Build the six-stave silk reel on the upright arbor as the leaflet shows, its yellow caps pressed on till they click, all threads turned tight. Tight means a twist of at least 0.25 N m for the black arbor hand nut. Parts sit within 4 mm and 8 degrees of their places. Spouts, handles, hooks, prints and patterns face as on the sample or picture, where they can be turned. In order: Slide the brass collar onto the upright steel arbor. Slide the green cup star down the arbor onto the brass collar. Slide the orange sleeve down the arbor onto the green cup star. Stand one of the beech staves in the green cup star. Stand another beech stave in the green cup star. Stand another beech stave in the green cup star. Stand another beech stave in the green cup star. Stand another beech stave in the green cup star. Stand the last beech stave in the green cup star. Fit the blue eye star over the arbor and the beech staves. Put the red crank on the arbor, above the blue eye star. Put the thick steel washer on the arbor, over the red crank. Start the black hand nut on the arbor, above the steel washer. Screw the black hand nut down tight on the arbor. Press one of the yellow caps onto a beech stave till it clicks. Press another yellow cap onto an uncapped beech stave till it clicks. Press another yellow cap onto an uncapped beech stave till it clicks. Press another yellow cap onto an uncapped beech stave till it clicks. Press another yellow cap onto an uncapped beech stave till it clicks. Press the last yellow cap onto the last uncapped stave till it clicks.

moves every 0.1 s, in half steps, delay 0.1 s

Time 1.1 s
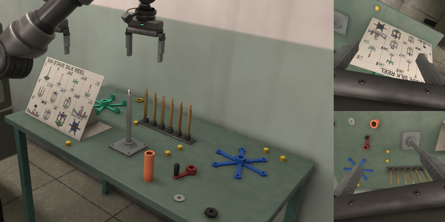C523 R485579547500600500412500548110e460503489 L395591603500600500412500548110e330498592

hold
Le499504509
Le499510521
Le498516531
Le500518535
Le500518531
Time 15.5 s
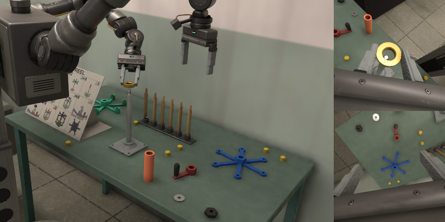C523 R528579525500600500440500580110e480504484 L470616584497562421400500504044e420548674

L500500502
hold
L500502498
L500514500
L502528500
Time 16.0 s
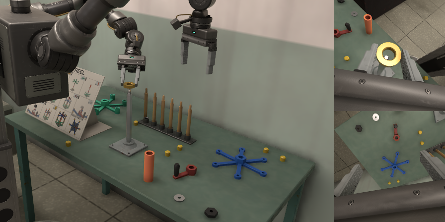C523 R528579526500600500440500580110e480504484 L470616584497561421400500504044e420548674

L502538502
L502540500
L500538500
L500542500
L500556502
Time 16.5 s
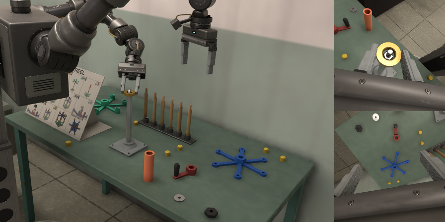C523 R528579526500600500440500580110e480504484 L471626584497561421400500504044e422554673

L498576502
L498594500
L500604500
L500606500
L500606500
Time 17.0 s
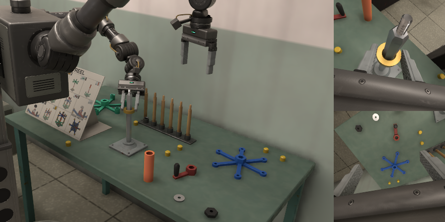C523 R528579526500600500440500580110e480504484 L471646584497561421400500504044e425567671

L498606500
L498604502
L500594502
L500582500
L500562500
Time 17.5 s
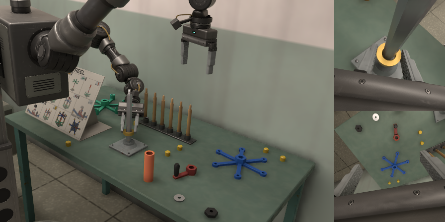C523 R528579526500600500440500580110e480504484 L471671584497561421400500504044e426586666

L500542500
L500522502
hold
hold
L498502500502500500519
hold
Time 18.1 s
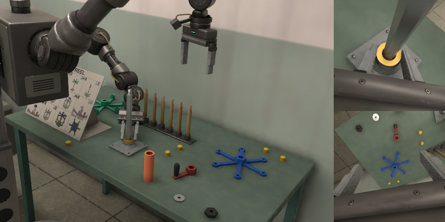C523 R528579526500600500440500580110e480504484 L471678584497561421400500504044e426593662

hold
L500500500
hold
hold
L500496504
L500484520
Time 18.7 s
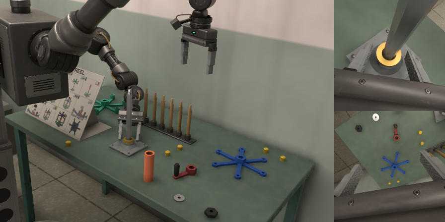C523 R528579526500600500440500580110e480504484 L471678584497562421400500504063e426593662

L501468542
L501446564500498500500
L502432579500496500500
L501422585502490500500
L501416585504486500500
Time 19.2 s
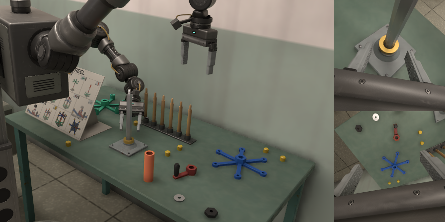C523 R528579526500600500440500580110e480504484 L471669595498562422400500503063e423584671

L501412581504482500500
L500412578504480500500
L500408576506476501500
L498406574506472501500
L496406572508470503500
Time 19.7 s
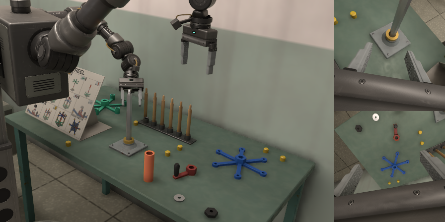C523 R528579526500600500440500580110e480504484 L471648614510565425401501487063e412566687

L498406572506470503500
L498406572508470503500
L498406572508470503500
L497408570508470503500
L497416568506470503500
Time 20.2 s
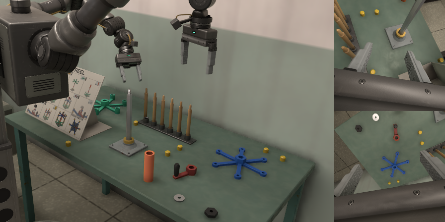C523 R528579526500600500440500580110e480504484 L471626632527570434407500462063e396549698

L496448554504476502500
L498480540504482502500
L500502522
hold
hold
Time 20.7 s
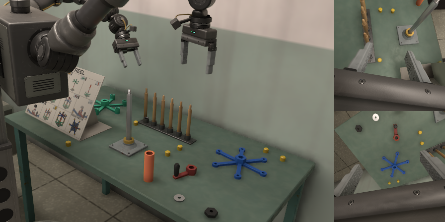C523 R527579526500600500440500580110e480504484 L470615644537573442416500446063e385541701

hold
hold
hold
B499500499
B491500493
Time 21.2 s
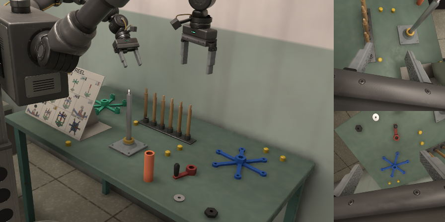C523 R528579526500600500440500580110e480504484 L470615644537573442416500446063e386541701

B478500482
B469501471
R487494489 B471501466
L495494490
hold
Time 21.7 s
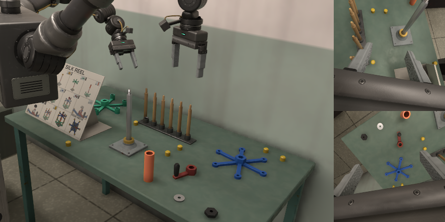C523 R517578513500600500444500583110e469504473 L465615634535573441414500450063e383541694

R517506515 L513510513
R515506519
hold
hold
hold
